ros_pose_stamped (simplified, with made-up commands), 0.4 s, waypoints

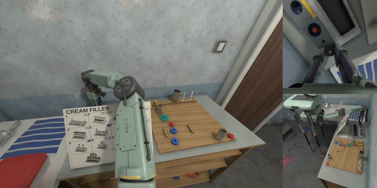R 839 216 876, 0 0 -100, -90 44 0, 27. Base. Head -9 34. Camera 244 -13 1361, 82 -12 -55, -15 -99 0
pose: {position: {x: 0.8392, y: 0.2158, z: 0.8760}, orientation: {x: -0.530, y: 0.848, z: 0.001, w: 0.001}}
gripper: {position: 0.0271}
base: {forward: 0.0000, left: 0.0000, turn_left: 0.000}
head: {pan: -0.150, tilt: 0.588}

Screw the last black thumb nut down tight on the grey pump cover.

gripper: {position: 0.0425}
base: {forward: 0.0000, left: -0.0001, turn_left: 0.000}
